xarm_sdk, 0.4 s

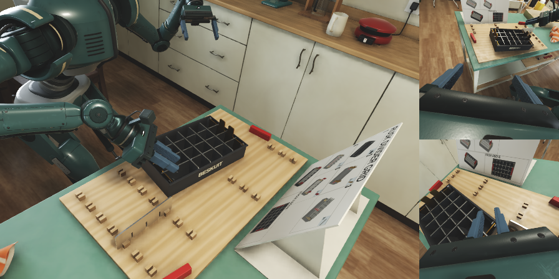R 475 -326 130, 77 20 -60, 25 -97 -1, 24. L 377 256 228, 46 -69 -56, -83 -55 0, 110. Base. Camera 625 -815 633, -11 77 -63, 96 24 12
right.set_servo_cartesian([474.6, -326.1, 129.7, -179.1, -53.0, 13.8])
right.set_gripper_position(186)
left.set_servo_cartesian([376.9, 255.7, 228.1, 179.9, -55.7, -56.4])
left.set_gripper_position(850)
base.move(0.0, 0.0, 0.0)

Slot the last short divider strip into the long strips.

right.set_servo_cartesian([471.7, -360.8, 128.0, -179.7, -53.2, 31.7])
left.set_servo_cartesian([376.8, 255.8, 228.3, 180.0, -55.7, -56.4])
